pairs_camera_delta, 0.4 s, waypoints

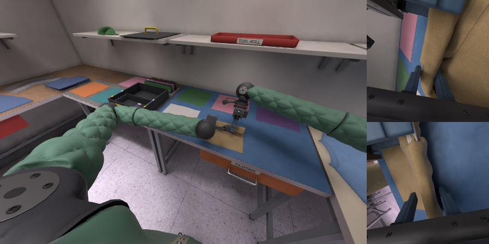R 273 39 679, -20 94 27, 40 -17 90, 46. L 173 6 711, 39 -13 91, -22 95 23, 29. Base. Camera 1266, 0 -76 -66

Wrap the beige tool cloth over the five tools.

R: position x=+0 y=+4 z=+1 rotation rx=+0.1 ry=+0.0 rz=+0.1 grip=-5 | L: position x=+0 y=+0 z=+0 rotation rx=+0.1 ry=+0.1 rz=-0.1 grip=-5 | base forward=+0 left=+0 turn_left=+0.0
